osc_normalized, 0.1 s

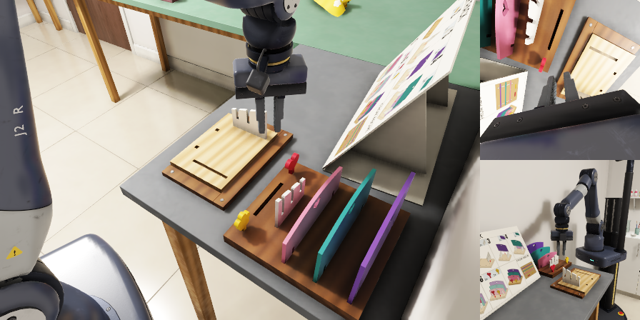R 489 131 134, 0 0 -100, -86 51 0, 17. Camera 201 -254 516, 36 62 -70, 83 -55 -6

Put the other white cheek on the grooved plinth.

[-0.019, -0.072, -0.010, 0.003, 0.001, -0.114, 0.70]
